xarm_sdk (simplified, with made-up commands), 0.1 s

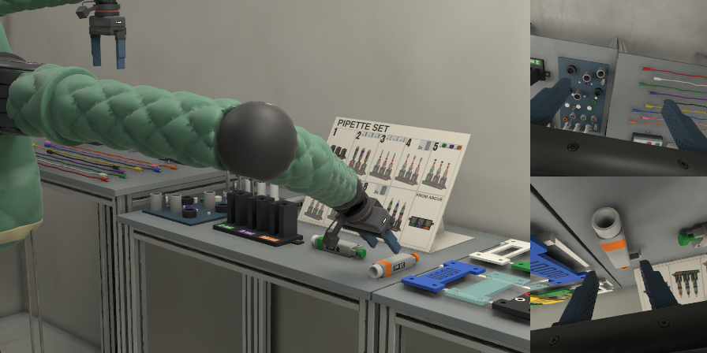R 737 -529 69, 71 5 -70, -7 100 1, 51. L 569 295 413, 0 0 -100, 0 100 0, 110. Camera -619 -1731 591, 64 74 -20, 76 -65 0
right.set_servo_cartesian([736.5, -529.4, 69.5, 179.5, 45.2, -176.4])
right.set_gripper_position(390)
left.set_servo_cartesian([568.9, 294.7, 412.6, 179.9, -0.1, -180.0])
left.set_gripper_position(850)

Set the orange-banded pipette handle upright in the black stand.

right.set_servo_cartesian([738.0, -528.1, 46.6, 179.6, 45.2, -176.3])
left.set_servo_cartesian([569.0, 294.7, 412.6, 180.0, -0.1, -180.0])
